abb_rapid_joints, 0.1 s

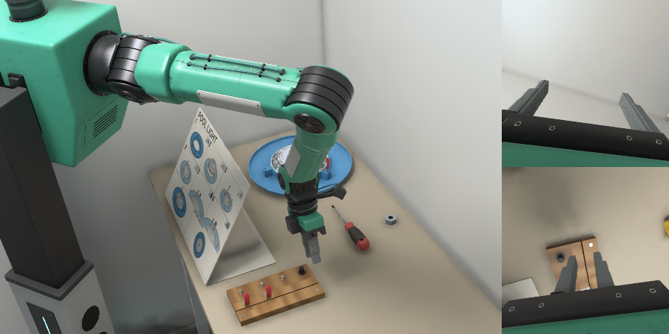R joints 40 95 -104 119 47 -50 -92, 182 -558 102, -15 -20 -97, -63 -73 25, 26. L joints -13 6 -31 129 69 -23 29, 412 -59 407, 57 -78 27, 14 -23 -96, 110. Torso joints 896. Base. Camera -864 -1083 1202, 69 44 -58, 47 -88 -10
T_ROB_R: MoveAbsJ [40.0,94.6,-103.7,119.0,47.1,-50.1,-92.2], vmax, fine, tool0;
T_ROB_R: g_MoveTo 25.6;
T_ROB_L: MoveAbsJ [-13.0,5.9,-31.1,129.2,68.7,-23.5,28.6], vmax, fine, tool0;
T_ROB_L: g_MoveTo 110.0;
Set_torso [896.4];
Set_base [0.0,0.0,0.0];

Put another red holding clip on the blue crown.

T_ROB_R: MoveAbsJ [35.7,96.4,-107.8,123.5,37.2,-47.3,-81.7], vmax, fine, tool0;
T_ROB_L: MoveAbsJ [-13.0,5.9,-31.0,129.1,68.6,-23.5,28.7], vmax, fine, tool0;
